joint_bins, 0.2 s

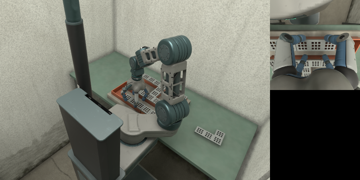R joints 45 -118 6 130 0 44 27, 263 160 91, 0 1 -100, 70 72 0, 85, tips 0 -52 157, 52 0 157, 0 52 157, -52 0 157. Torso joints 566. Base. Camera -361 -329 857, 59 47 -66, 66 -75 6

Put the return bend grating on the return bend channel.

137 133 115 140 129 130 111 139 128 127 128 128 128 128 128 128 128 128 128 128 128 128 128 128
